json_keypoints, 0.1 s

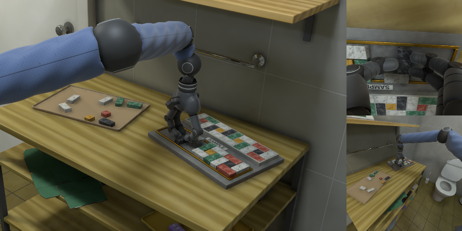R 930 -436 34, -1 1 -100, 18 98 0, 20, tips 0 -22 159, 15 20 160, -15 20 160. Base. Camera -149 -1284 793, 69 57 -44, 66 -75 5
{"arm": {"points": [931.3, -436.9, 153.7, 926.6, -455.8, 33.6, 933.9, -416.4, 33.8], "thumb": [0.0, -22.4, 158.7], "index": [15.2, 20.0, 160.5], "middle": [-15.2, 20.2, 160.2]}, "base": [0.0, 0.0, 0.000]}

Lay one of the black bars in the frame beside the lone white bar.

{"arm": {"points": [931.4, -436.9, 151.8, 927.2, -454.2, 31.8, 933.9, -418.0, 31.9], "thumb": [0.0, -21.4, 158.7], "index": [15.2, 19.0, 160.5], "middle": [-15.2, 19.2, 160.2]}}
